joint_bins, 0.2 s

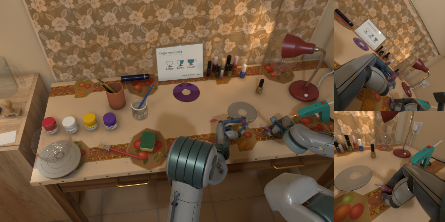R joints 137 61 47 128 37 77 -72, 551 -183 777, 37 37 -85, 71 -71 0, 10, tips 15 26 122, 15 67 123, 6 36 87, -9 31 78, -18 31 70. L joints 157 -5 25 133 -25 76 65, 523 -50 863, 42 -91 -2, -91 -42 2, 11, tips 15 -33 121, 24 -58 122, 5 -60 123, -8 -29 64, -17 -31 56. Torso joints 543. Camera -84 227 1654, 65 -1 -76, -4 -100 -2

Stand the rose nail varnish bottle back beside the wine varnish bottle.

131 128 129 127 132 129 125 27 128 128 128 128 128 128 128 128 128 128 128 128 128 128 128 126 129 125 125 125 126 129 0 128 128 128 128 128 128 128 128 128 128 128 128 128 128 128 128
